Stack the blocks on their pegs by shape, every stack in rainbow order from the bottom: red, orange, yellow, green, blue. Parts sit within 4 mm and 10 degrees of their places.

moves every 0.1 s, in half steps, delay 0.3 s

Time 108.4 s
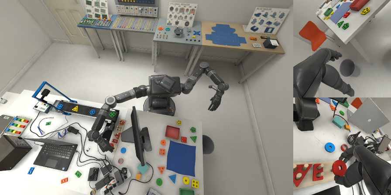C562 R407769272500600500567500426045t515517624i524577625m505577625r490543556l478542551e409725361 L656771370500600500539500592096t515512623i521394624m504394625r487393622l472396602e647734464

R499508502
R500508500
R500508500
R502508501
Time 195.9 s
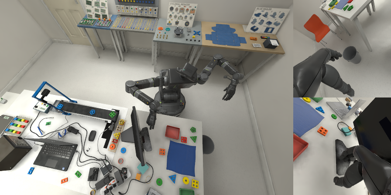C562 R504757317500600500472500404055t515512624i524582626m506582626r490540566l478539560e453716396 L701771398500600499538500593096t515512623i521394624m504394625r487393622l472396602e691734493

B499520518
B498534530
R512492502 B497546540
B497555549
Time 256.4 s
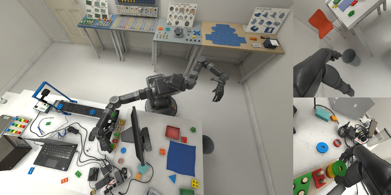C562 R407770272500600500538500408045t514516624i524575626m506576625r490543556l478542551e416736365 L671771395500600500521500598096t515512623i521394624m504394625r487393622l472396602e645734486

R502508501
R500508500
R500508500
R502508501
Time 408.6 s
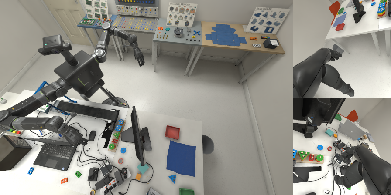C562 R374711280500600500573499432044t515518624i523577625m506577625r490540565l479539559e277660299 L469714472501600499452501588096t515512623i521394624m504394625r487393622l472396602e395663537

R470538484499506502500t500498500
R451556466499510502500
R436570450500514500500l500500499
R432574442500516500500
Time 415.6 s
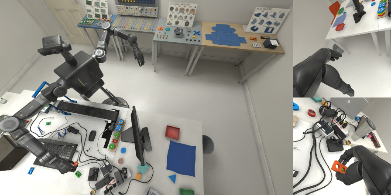C562 R344760242500600499581499441026t515526624i524567625m506568625r490543555l478542550e274672299 L469714472501600500452501588096t515512623i521394624m504394625r487393622l472396602e396663537

R550488570500462500500
R548490570500460500500
R550490572502460501500
R548490572503460499500
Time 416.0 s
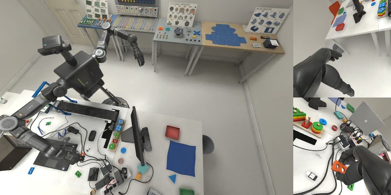C562 R355757258500600499594500466026t515526624i524567625m506568625r490543555l478542550e273672299 L469714472501600500452501588096t515512623i521394624m504394625r487393622l472396602e396663537

R545490568501462498500
R545492573500462500500
R544492575500462500500
R543492574502462501500
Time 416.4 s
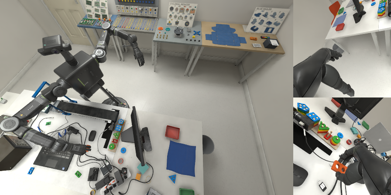C562 R363755271501600500600499492026t515526624i524567625m506568625r490543555l478542550e274676298 L469714472501600500452501588096t515512623i521394624m504394625r487393622l472396602e396663537

R542492576502462501500
R541494578500462500500
R542494582500460500500e530546490
R540494586502460501500
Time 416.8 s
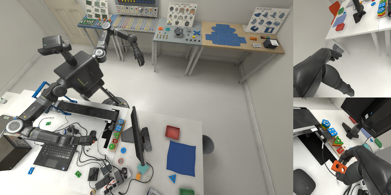C562 R372753288500600500598500520026t515526624i524567625m506568625r490543555l478542550e277684297 L469714472501600500452501588096t515512623i521394624m504394625r487393622l472396602e396663537

R539494588502462501500
R540496592500462500500
R540496598501462498500
R538498602502464501500
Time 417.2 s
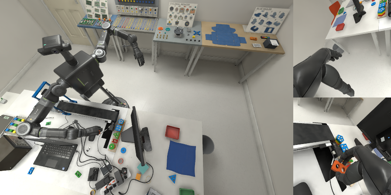C562 R381752306500600500588500548026t515526624i524567625m506568625r490543555l478542550e285695295 L469714472501600500452501588096t515512623i521394624m504394625r487393622l472396602e396663537

R537500606502466501500
R531504598500472500500
R524508588500476500500
R517512567502482501500
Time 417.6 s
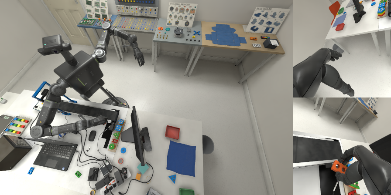C562 R389752329500600500572500570026t515526624i524567625m506568625r490543555l478542550e298709294 L469714472501600500452501588096t515512623i521394624m504394625r487393622l472396602e396663537

R510514542503490499500
R504510519501496498500
R500504504500498500500
R501500498
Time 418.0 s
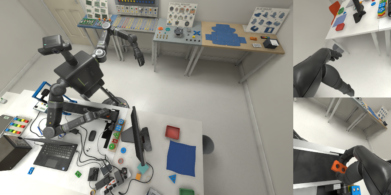C562 R393755344500600500561500579026t515526624i524567625m506568625r490543555l478542550e309717296 L469714473501600500452501588096t515512623i521394624m504394625r487393622l472396602e395663537

hold
hold
hold
R500500496
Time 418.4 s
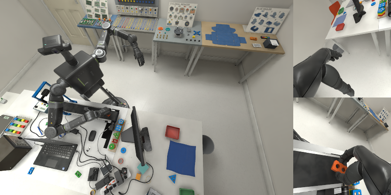C562 R393755345500600500561500579026t515526624i524567625m506568625r490543555l478542550e309717296 L469714472501600500452501588096t515512623i521394624m504394625r487393622l472396602e395663537

hold
R500500496
hold
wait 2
R501516498
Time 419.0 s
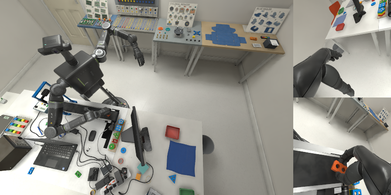C562 R393755344500600500561500579026t515526624i524567625m506568625r490543555l478542550e309717296 L469714472501600500452501588096t515512623i521394624m504394625r487393622l472396602e395663537

R501532498
R501538498
R501536496
R501530498
R501524498
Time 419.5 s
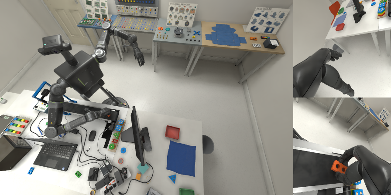C562 R393759344500600500561500579026t515526624i524567625m506568625r490543555l478542550e308719297 L469714472501600500452501588096t515512623i521394624m504394625r487393622l472396602e395663537

R501516498
R501510498
hold
hold
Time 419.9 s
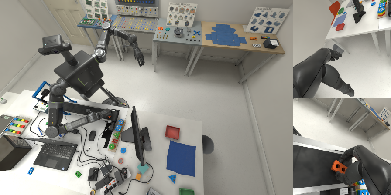C562 R393765344500600500561500579026t515526624i524567625m506568625r490543555l478542550e307721299 L469714472501600500452501588096t515512623i521394624m504394625r487393622l472396602e395663537

hold
R501500498502500501500t501508499i499496499m500496499
Rt500499500i500499500m500499500
Ri500501500m500501500
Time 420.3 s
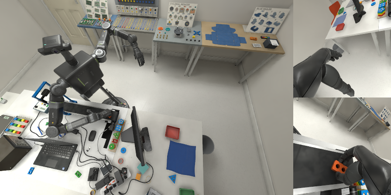C562 R393766344500600500561500579026t515526624i524567625m506568625r490543555l478542550e307721299 L469714472501600500452501588096t515512623i521394624m504394625r487393622l472396602e395663537

Rt500499500i500502500m500502500
R500500496t500499500i500503500m500503500
R500496496t500498500i500503500m500503500
R501484498t500494500i500507500m500506500r500498504l500498503
R501468496500502500500t500494500m500506500r500499503l500499503
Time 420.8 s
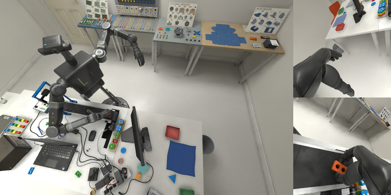C562 R393766345500600500561500579030t515524624i523569625m506569625r490543555l478542550e307721299 L469714472501600500452501588096t515512623i521394624m504394625r487393622l472396602e395663537

R500442483500510500500r500498506l501498505
R501416468500518500500l501499503
R500406461500528500500t500499500l500500502
R500408460502534501500r500500502l500500502
